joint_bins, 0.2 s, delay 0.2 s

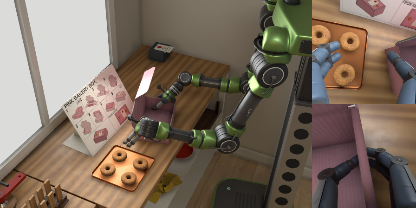R joints -3 2 91 46 -58 64, 629 -132 32, 68 -1 -73, -1 -100 0, 3, tips 0 -10 142, 12 10 146, -12 11 145. L joints 19 14 96 59 -96 66, 634 255 144, 57 -20 -80, -15 -98 14, 87, tips 0 53 146, 12 -51 147, -12 -51 147. Torso joints 627. Base. Camera 163 1589 1414, 20 -77 -61, -97 -26 0

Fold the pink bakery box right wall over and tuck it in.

128 128 129 127 127 129 0 128 116 135 128 138 134 128 139 134 126 134 119 120 131 129 146 128 121 128 128 133 128 128 133 128 128 128 128 128
